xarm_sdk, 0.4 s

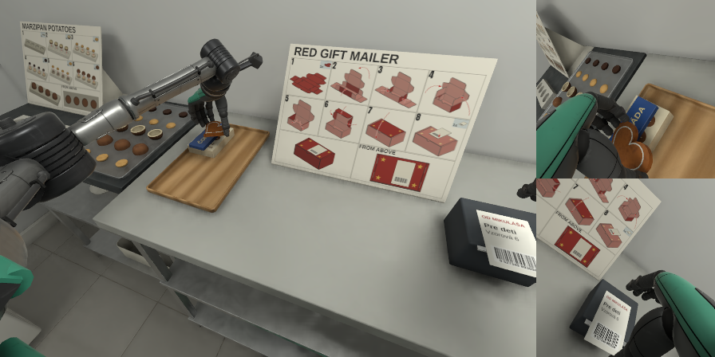R 428 -217 1042, 15 0 -99, 99 0 15, 96, tips 15 -12 123, 21 106 124, 4 106 125, -13 107 122, -28 103 103. L 625 400 965, 0 0 -100, -47 -88 0, 69, tips 15 -1 124, 21 -84 125, 3 -85 125, -13 -80 122, -28 -81 109. Base. Head 22 38. Camera 124 32 1324, 66 29 -69, 37 -93 -4
right.set_servo_cartesian([427.8, -216.8, 1042.5, 171.5, 0.1, 90.1])
right.set_gripper_position(850)
right.move_thumb(14.6, -12.3, 122.8)
right.move_index(21.0, 106.1, 124.0)
right.move_middle(4.1, 106.5, 125.5)
right.move_ring(-12.8, 106.8, 121.9)
right.move_little(-27.8, 103.2, 102.9)
left.set_servo_cartesian([624.6, 399.9, 964.5, -179.9, -0.2, -28.1])
left.set_gripper_position(609)
left.move_thumb(14.7, -0.9, 124.5)
left.move_index(20.9, -84.0, 125.2)
left.move_middle(3.4, -85.3, 124.8)
left.move_ring(-12.6, -79.6, 121.8)
left.move_little(-27.6, -81.0, 109.2)
base.move(0.0, 0.0, 0.0)
head.move(21.9, 38.1)

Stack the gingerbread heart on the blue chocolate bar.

right.set_servo_cartesian([427.7, -216.9, 1042.3, 171.5, 0.1, 90.1])
right.move_thumb(14.7, -12.4, 122.7)
right.move_index(21.1, 105.4, 123.9)
right.move_middle(4.5, 105.9, 125.3)
right.move_ring(-12.8, 106.7, 122.0)
right.move_little(-28.0, 104.5, 101.9)
left.set_servo_cartesian([637.6, 427.1, 966.6, -179.7, 0.0, -10.6])
left.set_gripper_position(476)
left.move_thumb(15.9, -18.6, 125.2)
left.move_index(20.3, -73.5, 124.3)
left.move_middle(3.9, -78.7, 124.0)
left.move_ring(-12.6, -79.5, 121.8)
left.move_little(-27.5, -80.9, 109.2)
base.move(0.0, 0.1, 0.0)
